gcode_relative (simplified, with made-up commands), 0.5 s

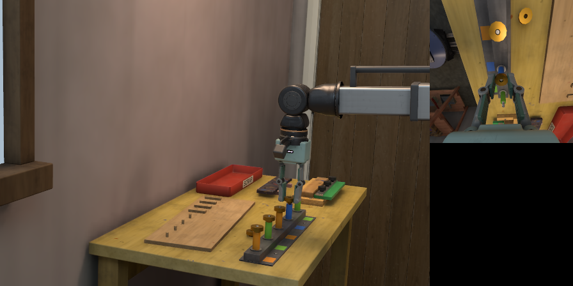R 778 4 854, 0 0 -100, 100 -2 0, 24. Camera 415 1450 1220, 35 -92 -17, -93 -37 4

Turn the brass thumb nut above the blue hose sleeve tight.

G91 G1 X-0.4 Y-0.1 Z-0.2 A0.3 B-0.4 C-58.2 S13.3
